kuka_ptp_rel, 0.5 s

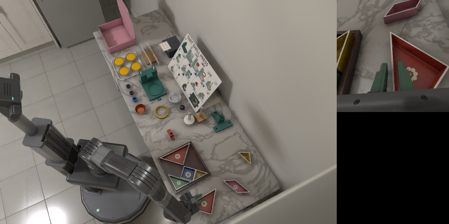R joints 26 59 82 82 46 51, 630 -107 35, 63 50 -60, 62 -79 0, 18. Torso joints 480. Base. Camera 524 -374 1549, -9 45 -89, 99 14 -2

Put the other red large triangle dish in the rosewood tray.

PTP_REL {A1 0.02, A2 0.25, A3 -0.12, A4 0.08, A5 0.02, A6 -0.08}
GRIP(0.0)
